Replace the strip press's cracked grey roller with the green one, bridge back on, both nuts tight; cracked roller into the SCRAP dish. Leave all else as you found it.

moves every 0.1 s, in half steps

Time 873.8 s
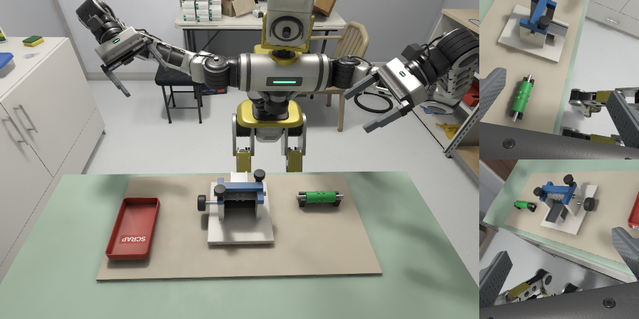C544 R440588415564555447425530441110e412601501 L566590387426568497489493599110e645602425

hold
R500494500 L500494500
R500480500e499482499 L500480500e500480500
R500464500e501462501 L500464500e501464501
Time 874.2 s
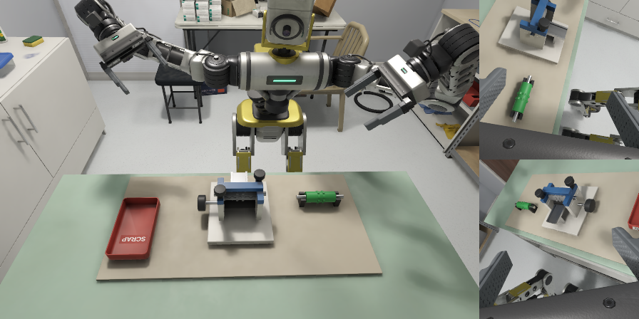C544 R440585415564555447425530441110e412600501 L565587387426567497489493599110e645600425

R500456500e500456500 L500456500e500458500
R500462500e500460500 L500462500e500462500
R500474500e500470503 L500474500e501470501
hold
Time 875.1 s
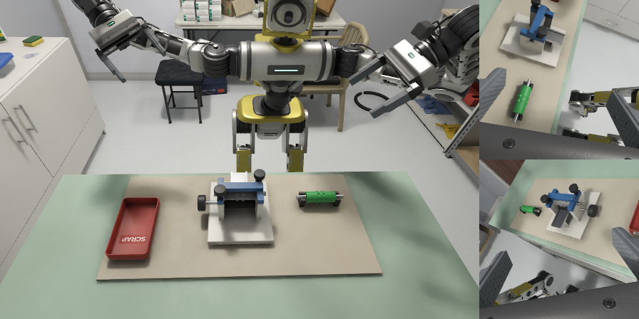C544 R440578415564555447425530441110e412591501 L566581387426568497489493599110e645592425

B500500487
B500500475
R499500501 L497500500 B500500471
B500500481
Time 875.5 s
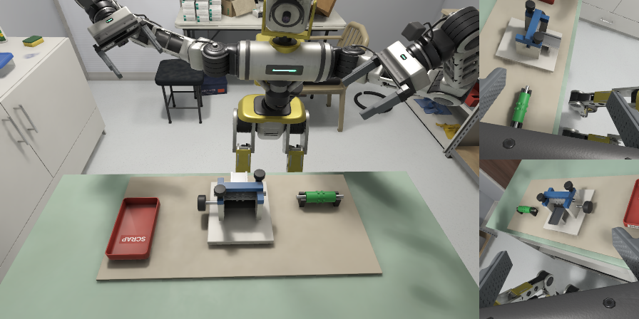C544 R436578421561555443422530446110e413591508 L559580386426568501495493600110e641592419

hold
L503500500
R501500499
hold
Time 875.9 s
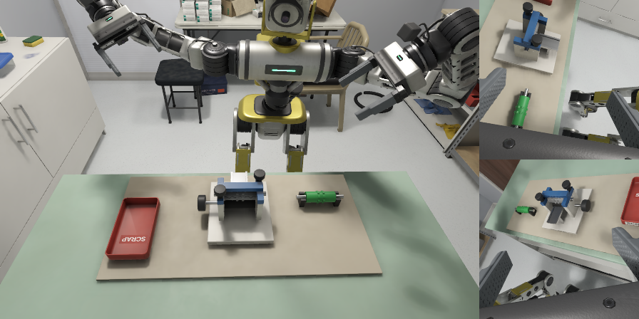C544 R435578422560555442421530447110e413591510 L559581385426568502496493600110e641592418

hold
L493502498494506497460
L482506495486514494460
L465514491472526487460
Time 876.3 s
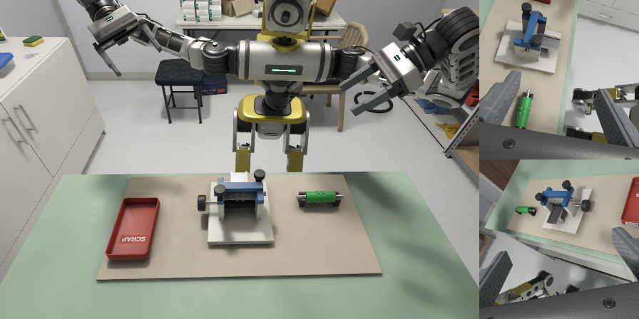C544 R435578422560555442421530447110e413591510 L557581385428569502501498600070e639591416

L453520486460540482474
L440526484453554478500
L434532481450562475500
L432536481449568473500
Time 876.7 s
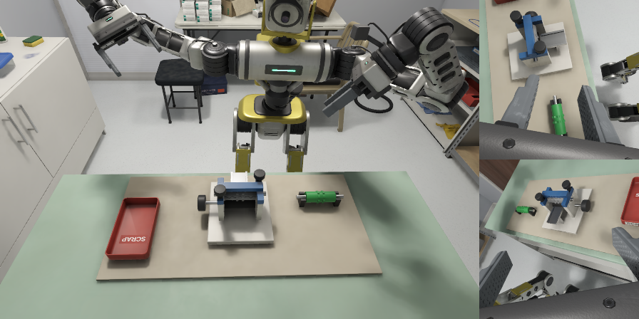C544 R435578422560555442421530447110e413591510 L547586382438578502532523592044e626589408

L434538481452570473500
L436540482456574472500
L439542483459576472500
L440544484463578474500
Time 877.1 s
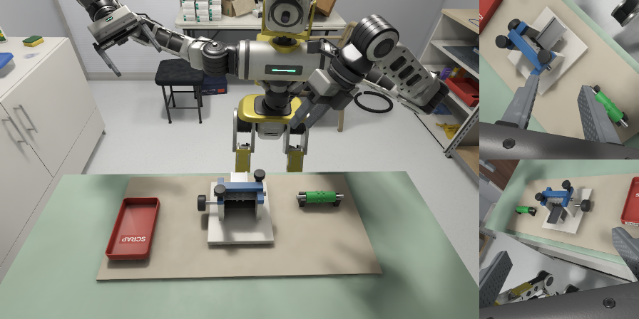C544 R435578422560555442421530447110e413591510 L531595378458591502582537544044e609586401

L444544486467580473500e427478491
L448546485473582473500e429470496
L451546485476582473500
L455548486480584475500e425482500
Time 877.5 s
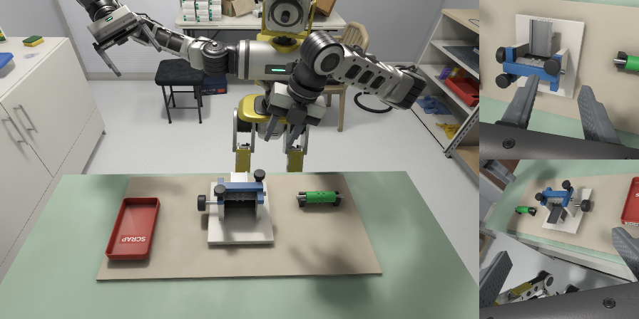C544 R435578422560555442421530447110e413591510 L520605375478597501596522482044e592582400

L460548488484584474500e427484506
L468542491490576477500
L475536493494564478500
L485526495497546484500
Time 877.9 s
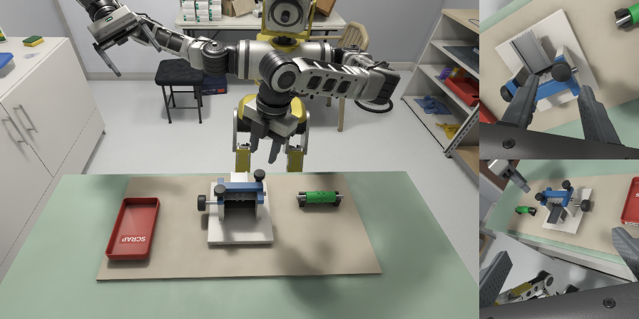C544 R435578422560555442421530447110e413591510 L512614373496600501574503433044e578580401

L492516497498528491500
L496508498500514497500
hold
hold
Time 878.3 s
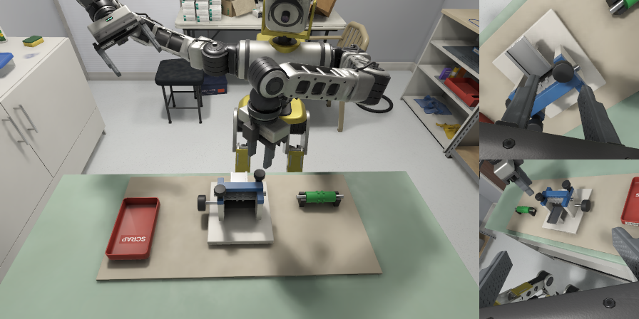C544 R435578422560555442421530447110e413591510 L511616373500600501564500423044e574581402

hold
L501508499499502501500
L501516499500504500500
L503530497500508500500
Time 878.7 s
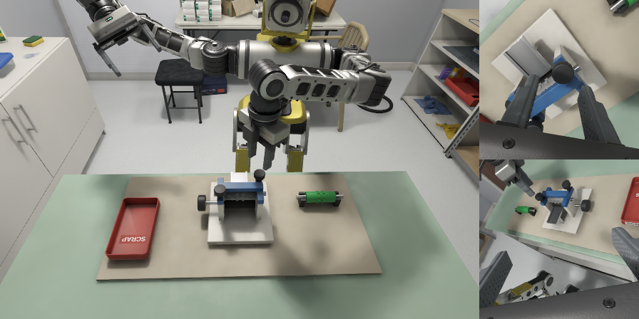C544 R435578422560555442421530447110e413591510 L511618373500600500563500422044e575582401

L503540497500510500500
L503546497500512500500
L503544497500512500500
L501534499500508500500
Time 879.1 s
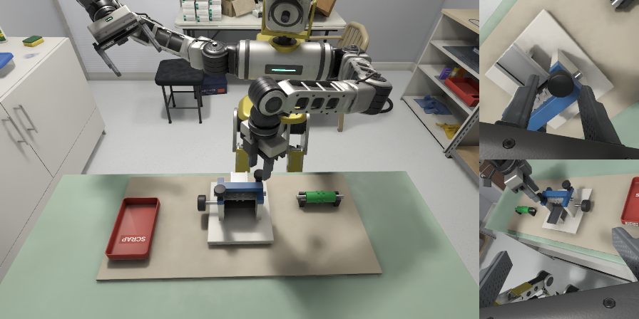C544 R435578422560555442421530447110e413591510 L512627372500600500556500417044e577587400

L501522499500506500500
L500510500
L500504500
hold
hold
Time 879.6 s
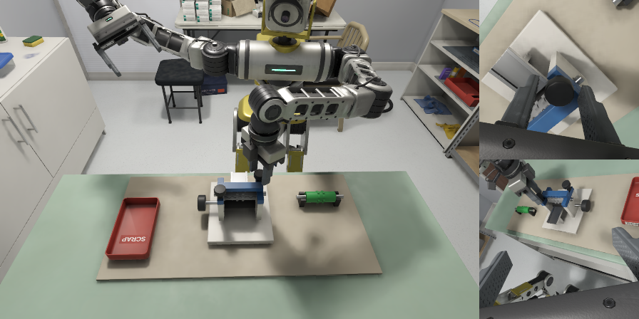C544 R435578422560555442421530447110e413591510 L512630372500600500554500416044e577588399

L500500500500500500460
L500500500500500500460
L500500500500500500461
hold
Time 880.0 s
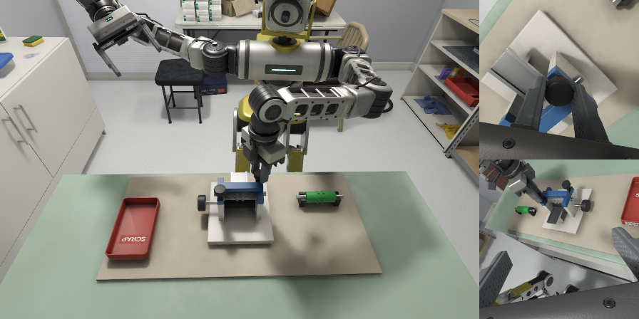C544 R435578422560555442421530447110e413591510 L512630372500600500554500416028e577588399

L500500500500492500500
L500500500500454500500
L500500500500412500500
L500500500500390500500
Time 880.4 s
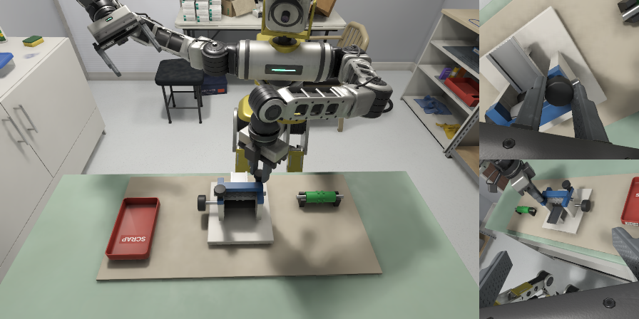C544 R435578422560555442421530447110e413591510 L512630372500600500578500437028e577588399

L500500500500386500500
L500500500500386500500
L500500500500386500500
L500500500500386500500
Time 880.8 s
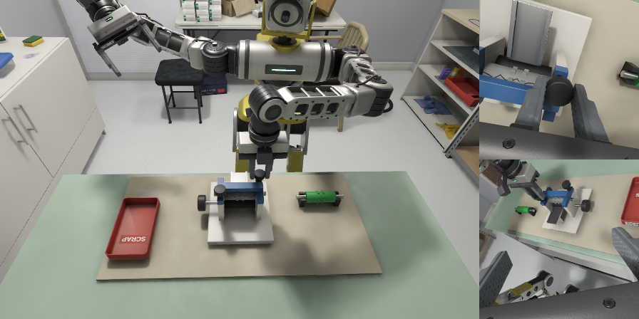C544 R435578422560555442421530447110e413591510 L512630372500600500599500516028e578587400

L500500500500386500500
L500500500500386500500
L500500500500386500500
L500500500500386500500
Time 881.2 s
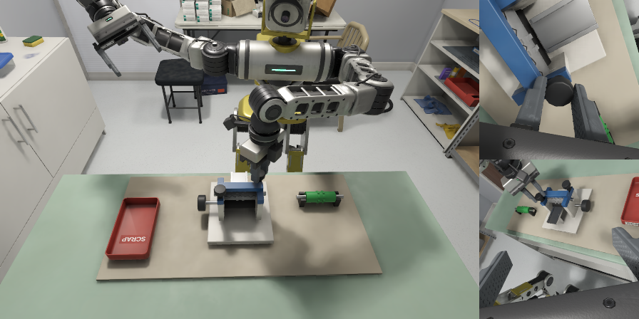C544 R435578422560555442421530447110e413591510 L512630372500600500555500584028e578586400

L500500500500386500500
L500500500500386500500
L500500500500388500500
L500500500500388500500
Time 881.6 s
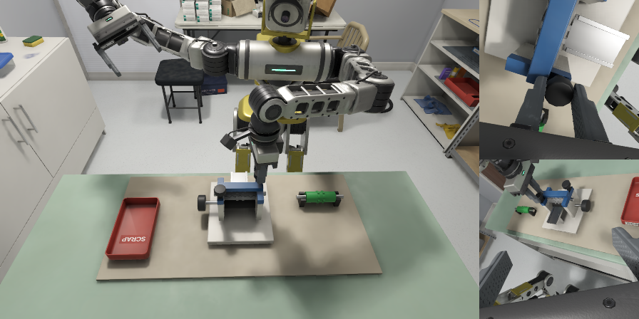C544 R435578422560555442421530447110e413591510 L512630372500600500485500599028e578585400

L500500500500386500500
L500500500500386500500
L500500500500386500500
L500500500500386500500
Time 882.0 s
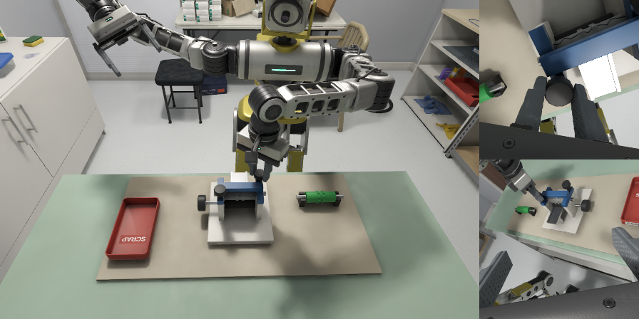C544 R435578422560555442421530447110e413591510 L512630372500600500412500547028e578583400

L500500500500386500500
L500500500500386500500
L500500500500386500500
L500500500500386500500
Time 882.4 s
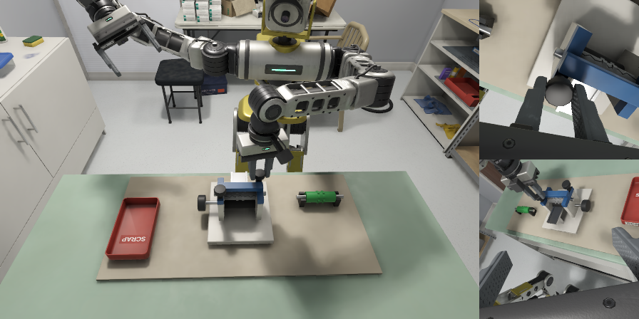C544 R435578422560555442421530447110e413591510 L512630372500600500403500476028e578582401

L500500500500386500500
L500500500500386500500
L500500500500386500500
L500500500500386500500
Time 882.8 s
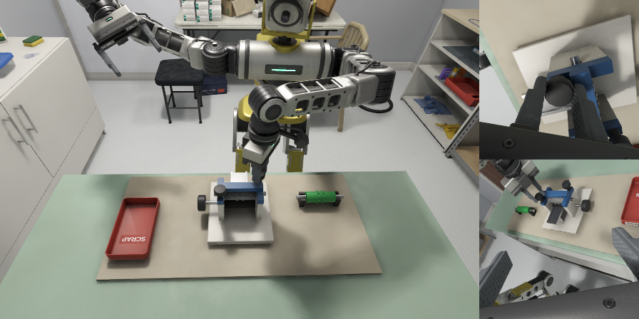C544 R435578422560555442421530447110e413591510 L512630372500600500462500408028e578580401

L500500500500394500500
L500500500500434500500
L500500500500474500500
hold
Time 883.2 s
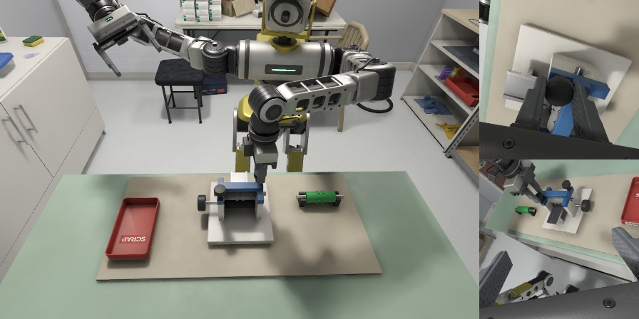C544 R435578422560555442421530447110e413591510 L512630372500600500511500401028e578579402

hold
L500500500500502500510
hold
hold
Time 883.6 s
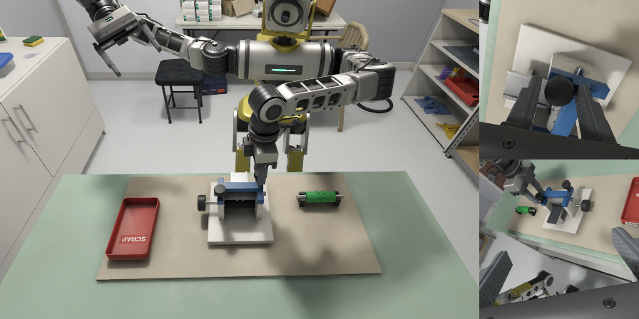C544 R435578422560555442421530447110e413591510 L512630372500600500511500401038e578579402

hold
L500500500500506500500
L500500500500546500500
L500500500500588500500
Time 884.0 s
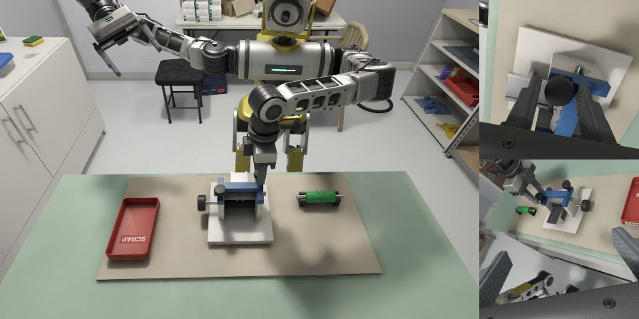C544 R435578422560555442421530447110e413591510 L512630372500600500498500400038e578579402

L500502500500610500500
L500502500500614500500
L500500500500614500500
L500498500500614500500
